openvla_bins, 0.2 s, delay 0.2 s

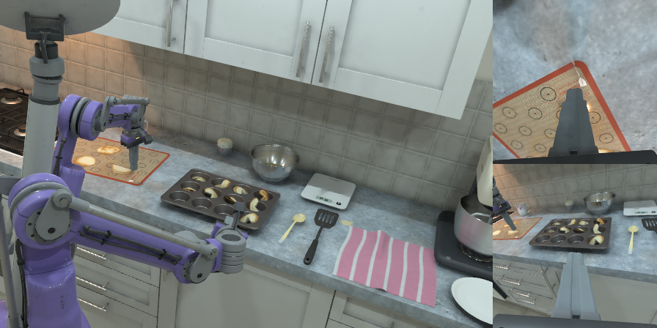R -45 149 1301, -4 -18 98, 92 37 10, 0. L -396 9 1751, -12 83 55, -63 36 -68, 0. Camera 1792, 13 -89 -44

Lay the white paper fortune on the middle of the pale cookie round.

128 128 128 128 128 128 0 133 136 127 123 105 117 61
